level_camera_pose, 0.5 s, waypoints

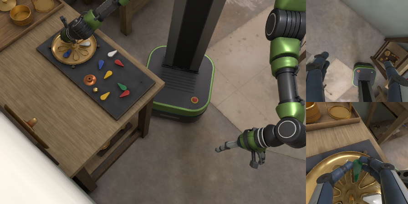R -325 1208 913, -16 74 65, 86 -22 46, 17, tips 0 -18 145, 12 13 146, -12 18 147. L 367 973 252, -2 100 -8, -98 0 21, 126, tips 0 75 145, 12 -74 147, -12 -74 147. Base. Camera 1264, 6 91 41, 100 -7 0
R419802478484574565586478546017t500500500i500500500m500500500 L592743313498600492402500521126t500500500i500500500m500500500 B500500500

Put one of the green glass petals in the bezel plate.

R419805478487576564588480543001t500504499m500492497 L592743313498600491402500521126
